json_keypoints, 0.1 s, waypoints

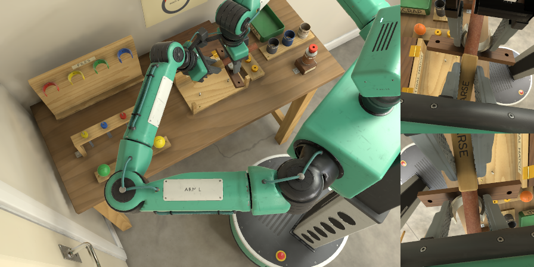R 450 5 274, -6 -5 -100, 91 -41 -3, 47. L 481 53 276, -29 -64 -71, -90 43 -2, 21. Base. Camera 101 572 1261, 25 -30 -92, -76 -65 0
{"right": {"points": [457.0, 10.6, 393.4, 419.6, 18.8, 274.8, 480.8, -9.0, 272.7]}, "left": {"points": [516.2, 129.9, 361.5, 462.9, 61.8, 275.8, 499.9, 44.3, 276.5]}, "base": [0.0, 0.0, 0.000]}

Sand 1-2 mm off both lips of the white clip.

{"right": {"points": [452.2, 13.4, 393.6, 417.9, 21.8, 275.0, 473.4, -3.4, 272.8]}, "left": {"points": [537.0, 168.5, 348.4, 494.1, 95.3, 263.0, 512.2, 86.8, 263.5]}, "base": [-0.3, 0.2, 0.000]}
